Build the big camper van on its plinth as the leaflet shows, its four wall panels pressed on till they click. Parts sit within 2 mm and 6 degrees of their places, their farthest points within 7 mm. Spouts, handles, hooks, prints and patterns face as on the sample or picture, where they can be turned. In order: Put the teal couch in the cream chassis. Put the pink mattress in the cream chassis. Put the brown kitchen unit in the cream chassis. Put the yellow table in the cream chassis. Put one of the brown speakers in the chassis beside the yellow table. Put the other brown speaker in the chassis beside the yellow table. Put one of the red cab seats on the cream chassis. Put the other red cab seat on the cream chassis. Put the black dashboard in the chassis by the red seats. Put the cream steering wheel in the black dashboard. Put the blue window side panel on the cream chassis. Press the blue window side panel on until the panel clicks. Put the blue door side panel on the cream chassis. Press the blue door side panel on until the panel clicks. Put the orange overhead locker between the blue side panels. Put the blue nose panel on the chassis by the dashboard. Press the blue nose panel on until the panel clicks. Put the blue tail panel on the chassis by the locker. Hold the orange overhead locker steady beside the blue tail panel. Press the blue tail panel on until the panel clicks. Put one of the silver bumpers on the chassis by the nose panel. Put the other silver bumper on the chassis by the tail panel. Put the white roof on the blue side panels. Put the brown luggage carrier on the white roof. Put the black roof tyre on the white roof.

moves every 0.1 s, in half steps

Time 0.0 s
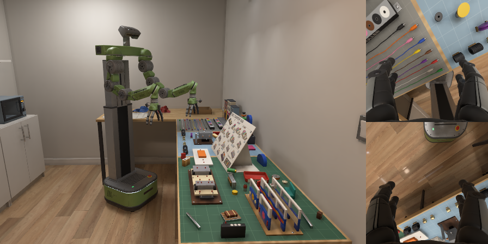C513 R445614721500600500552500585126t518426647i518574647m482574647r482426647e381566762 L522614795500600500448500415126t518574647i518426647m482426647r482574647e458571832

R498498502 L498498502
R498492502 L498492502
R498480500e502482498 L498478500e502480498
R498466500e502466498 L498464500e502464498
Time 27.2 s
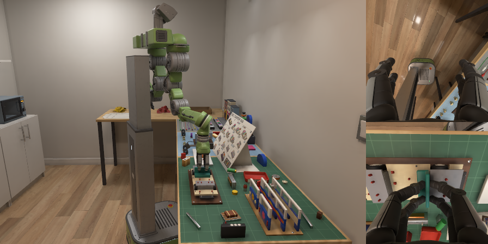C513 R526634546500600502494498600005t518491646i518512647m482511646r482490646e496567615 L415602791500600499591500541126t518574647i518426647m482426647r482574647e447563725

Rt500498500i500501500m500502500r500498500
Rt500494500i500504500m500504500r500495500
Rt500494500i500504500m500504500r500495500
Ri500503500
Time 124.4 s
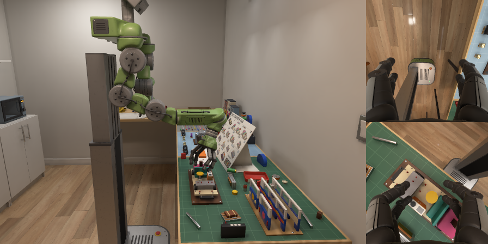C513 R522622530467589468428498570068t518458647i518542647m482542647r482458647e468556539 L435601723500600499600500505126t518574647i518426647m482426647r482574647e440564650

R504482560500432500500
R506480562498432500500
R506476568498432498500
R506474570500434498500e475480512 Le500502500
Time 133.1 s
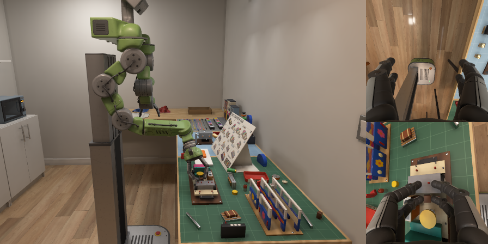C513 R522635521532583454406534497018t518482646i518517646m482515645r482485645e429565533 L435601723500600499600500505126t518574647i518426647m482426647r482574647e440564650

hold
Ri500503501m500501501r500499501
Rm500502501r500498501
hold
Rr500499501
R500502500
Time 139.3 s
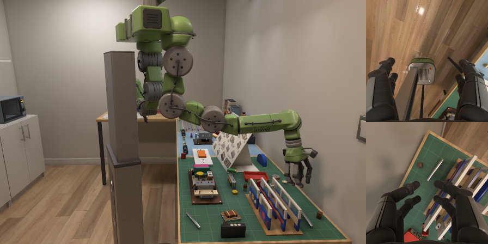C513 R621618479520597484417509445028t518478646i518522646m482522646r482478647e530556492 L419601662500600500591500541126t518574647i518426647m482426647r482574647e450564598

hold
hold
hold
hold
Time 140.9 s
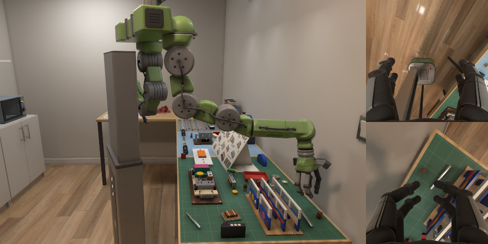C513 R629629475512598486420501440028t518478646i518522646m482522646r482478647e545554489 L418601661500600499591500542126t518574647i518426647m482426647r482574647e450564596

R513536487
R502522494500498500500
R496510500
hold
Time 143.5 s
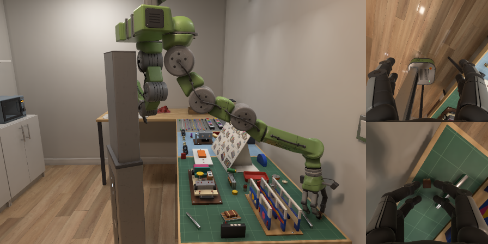C513 R635646472510598486419500441024t518480646i518520646m482520646r482481647e558552487 L418601661500600499591500542126t518574647i518426647m482426647r482574647e450564596

Rt500504500i500495500m500496500r500506500
Rt500504500i500495500m500496500
R498498500t501500500i500499500m500499500r500502499
Rt500504499i500494498m500494498r500507497
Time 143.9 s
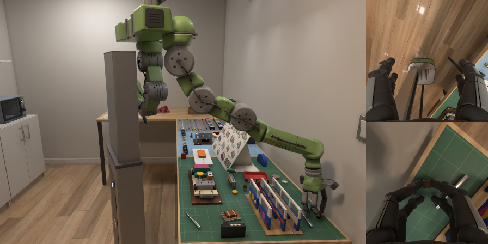C513 R635646472510598486419500441015t518484646i518515647m482516646r482486647e558553487 L418601661500600499591500542126t518574647i518426647m482426647r482574647e450564596

Rt500508497i500489496m500489496r500512495
Rt500509497i500487495m500487495r500513495
Rm500491497
Rt500508497i500488495
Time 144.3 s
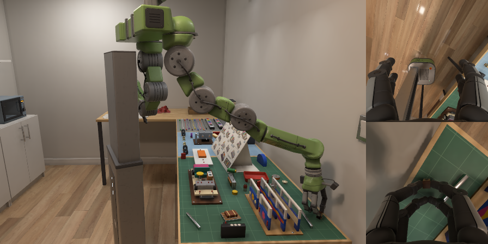C513 R635646472510598486419500441011t518486646i518513646m482508643r482495643e558553487 L418601661500600499591500542126t518574647i518426647m482426647r482574647e450564596

hold
hold
R498480500500502500500
R498456500500506500500
R498424500500514500500
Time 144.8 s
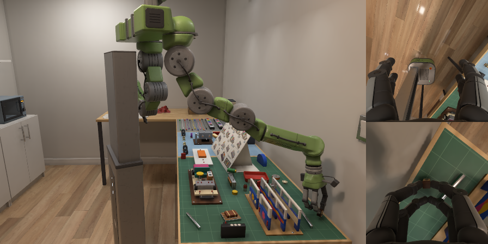C513 R635642472510598486418500442011t518486646i518513646m482508644r482495643e557552487 L418601661500600499591500542126t518574647i518426647m482426647r482574647e450564596

R496400502498526498500
R483390513498534500500
R466398526500538500500
R443428548500542500500
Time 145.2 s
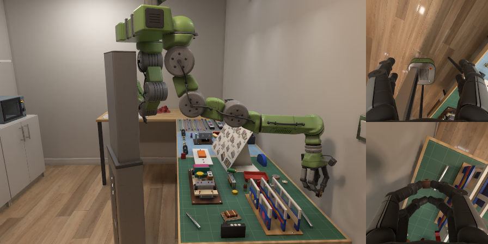C513 R631621475508598483408501462011t518486646i518513646m482508644r482495643e550550489 L418601661500600499591500542126t518574647i518426647m482426647r482574647e450564596

R420460565498546502500
R408484574498550502500e436510532 Le500502500
R406494576498552502500
R406500576498552502500
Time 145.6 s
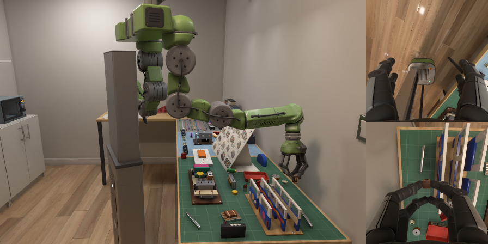C513 R613615489502598480400501496011t518486646i518513646m482508644r482495643e535552496 L418601661500600500591500542126t518574647i518426647m482426647r482574647e450564596

R406504576498554504500
R408502576498556504500
R408502576498556502500
R406502574498556502500
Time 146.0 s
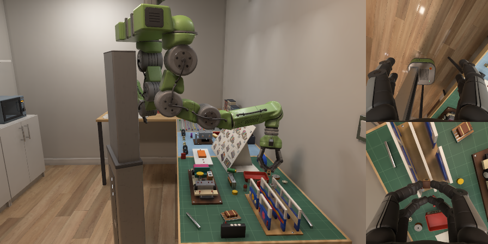C513 R594615506494598480407501536011t518486646i518513646m482508644r482495643e523555499 L418601661500600499591500542126t518574647i518426647m482426647r482574647e450564596

R406502574500558504500
R406502574500558504500
R406502574500556504500
R406502574500554504500
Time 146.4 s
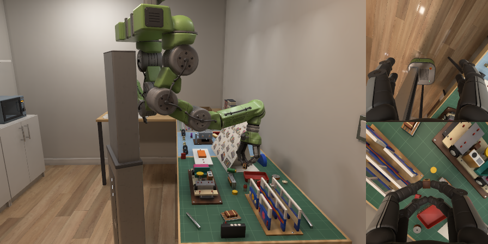C513 R574615522485597484429501570011t518486646i518513646m482508644r482495643e513558500 L418601661500600499591500542126t518574647i518426647m482426647r482574647e450564596

R406502576500552504500e464508496
R406502574500552504500e466502494
R406502574500550504500e469504492
R406502574500546504500e471510492
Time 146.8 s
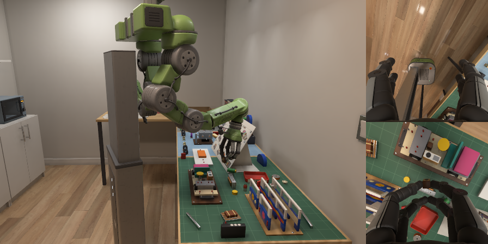C513 R554615538479597490460501591011t518486646i518513646m482508644r482495643e506559499 L418601661500600499591500542126t518574647i518426647m482426647r482574647e450564596

R406502574500544504500e475516491
R408508572502542504500
R414520567502536504500
R437540548502528504500
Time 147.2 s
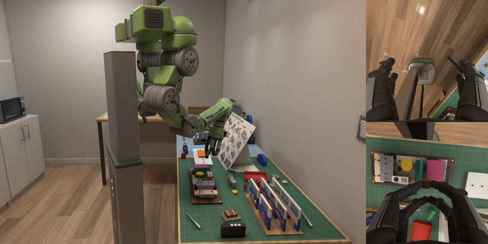C513 R535617554476597496488501599011t518486646i518513646m482508644r482495643e501565497 L418602661500600499591500542126t518574647i518426647m482426647r482574647e450564596

R464554526502518504500
R485546509502510502500
R496528500
R500512498
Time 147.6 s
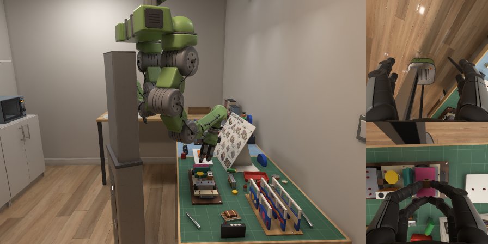C513 R530626558474597499497500600011t518486646i518513646m482508644r482495643e500570496 L418602661500600499591500542126t518574647i518426647m482426647r482574647e450564596

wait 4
R500500498
hold
hold
hold
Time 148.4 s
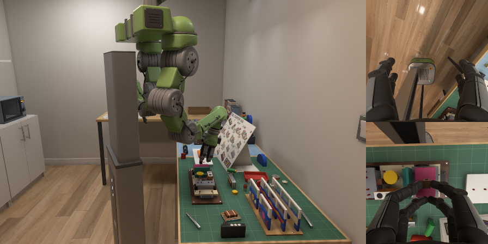C513 R530627558474597499497500600011t518486646i518513646m482508644r482495643e500571496 L418602661500600499591500542126t518574647i518426647m482426647r482574647e450564596

R500504498500500498500
R502508496500500496500t500509497i499489496
R502510496500500494500
R500510498500500494500
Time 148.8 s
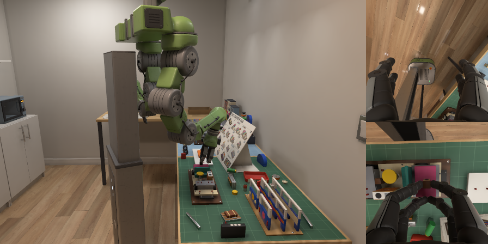C513 R530629558477597499497500600011t518486646i518514646m482508644r482495643e500571496 L418602661500600499591500542126t518574647i518426647m482426647r482574647e450564596

R498510498500500496500
R500508498502500496500t500507497i499490496m500496498r500504499
R500504498t500506497i499491497m500497499r500503499
Rt500506498i499492498m500498500r500502500
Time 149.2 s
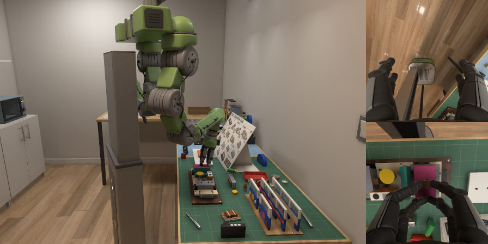C513 R530630558479598500497500600011t518486646i518514646m482508644r482495644e499572495 L418602661500600499591500542126t518574647i518426647m482426647r482574647e450564596

Rt500505498i499492497
Rt500506498i499490497m500497499r500503499
Rt500505499i499493498m500498499r500502499
Rt500502499i500498499m500499499r500501499
Rt500499500i500501500m500501500r500499500
Ri500501500m500502500r500498500
R500502498t500498500i500502500m500502500r500498500
Rt500497500i500502500m500503500r500497500
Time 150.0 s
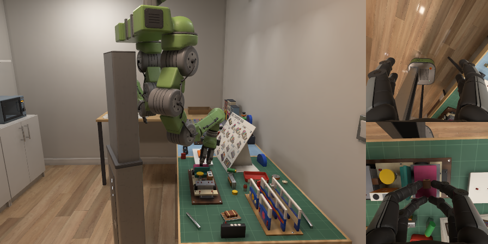C513 R530630558479598500497500600015t518485646i518516646m482510644r482493644e499572495 L418602661500600499591500542126t518574647i518426647m482426647r482574647e450564596

Rt500495500i500505500m500506501r500493501
Ri500504500m500508501r500489502
Rm500507501r500490502
Rm500505501
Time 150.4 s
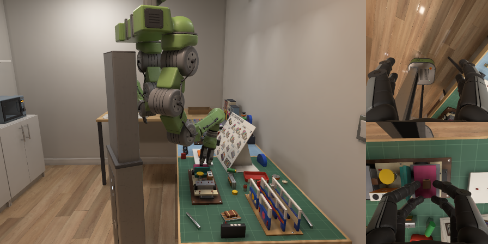C513 R530630558479598500497500600024t518480646i518520646m482517645r482484646e499572495 L418602661500600499591500542126t518574647i518426647m482426647r482574647e450564596

Rm500503501r500496501
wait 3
Rr500499500
R502500496
hold
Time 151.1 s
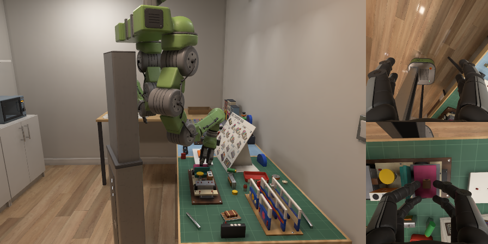C513 R530630558479598500497500600025t518480646i518520646m482520646r482480646e499572495 L418602661500600499591500542126t518574647i518426647m482426647r482574647e450564596

hold
hold
R500484498
R500470498
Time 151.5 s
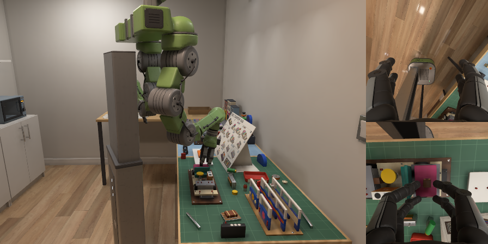C513 R530628558479598500497500600025t518480646i518520646m482520646r482479646e499572495 L418602661500600499591500542126t518574647i518426647m482426647r482574647e450564596

R500468498
R498474498
R498484500
R500496498
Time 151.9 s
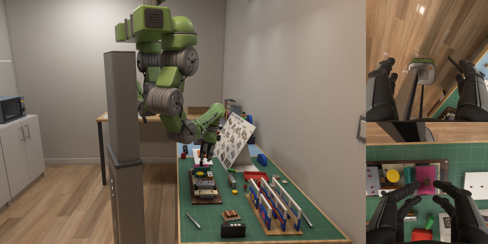C513 R530623558479598500497500600025t518480646i518520646m482520646r482479646e499570495 L418602661500600499591500542126t518574647i518426647m482426647r482574647e450564596

hold
hold
R506492498500494500500t500497500i500504500m500504500r500497500
R516484495500484502500t500491500i500509500m500510500r500491500
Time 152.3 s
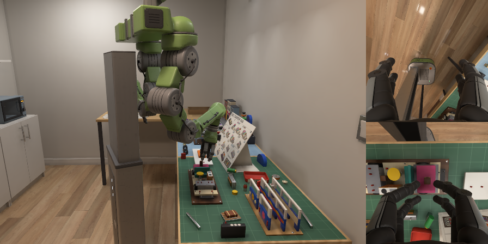C513 R531622557479598499493500600028t518478646i518522646m482522646r482478646e499570495 L418601661500600499591500542126t518574647i518426647m482426647r482574647e450564596

R535486490498464504500t500486500i500514500m500514500r500486500
R551490487498444504500t500483500i500517500m500517500r500483500
R555492489498432506500t500487500i500514500m500514500r500486500
R552492491496430506500
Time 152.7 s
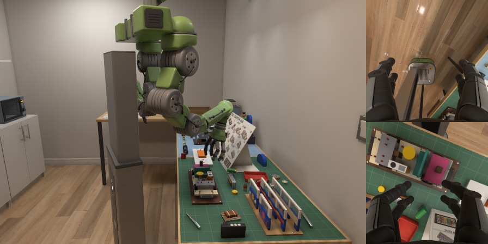C513 R541621555477597488454500589064t518460646i518539647m482539646r482461647e505564502 L418601661500600499591500542126t518574647i518426647m482426647r482574647e450564596

R548494491496430504500
R545494489496430502500
R543494487496430502500
R543494487496430504500
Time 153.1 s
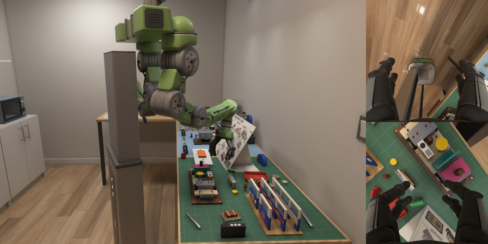C513 R551619553484596475416500554067t518458646i518542647m482542646r482458647e511557509 L418602661500600499591500542126t518574647i518426647m482426647r482574647e450564596

R545494489494430502500
R547494489494430500500
R549494487494434500500e509480511
R547492487496442500500e506484508
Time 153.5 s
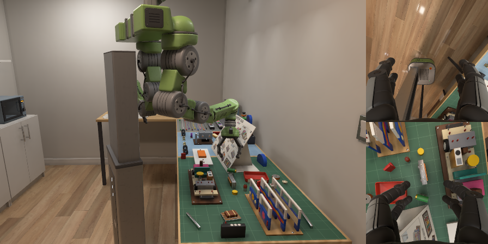C513 R563618551497594466400499507067t518458646i518542647m482542646r482458647e514553513 L418601661500600499591500542126t518574647i518426647m482426647r482574647e450564596

R535494490498458500500e504492502
R523498491498476498500e502496500 Le500502500
R512498495498490498500
hold
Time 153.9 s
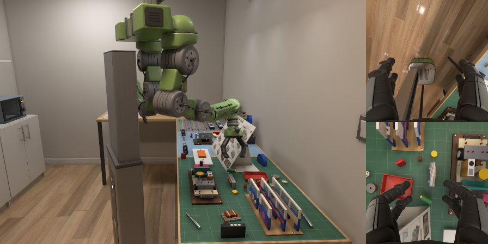C513 R567618550503593465400500490067t518458646i518542647m482542646r482458647e515551513 L418602661500600499591500542126t518574647i518426647m482426647r482574647e450564596

hold
hold
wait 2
B497505495
B492515487
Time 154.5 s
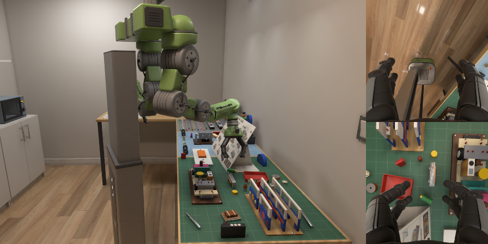C513 R567618549503594465400500491067t518458646i518542647m482542646r482458647e515551514 L418601662500600499591500542126t518574647i518426647m482426647r482574647e450564597

R496498498 B486526477
B482535469
B478544463
B474550457
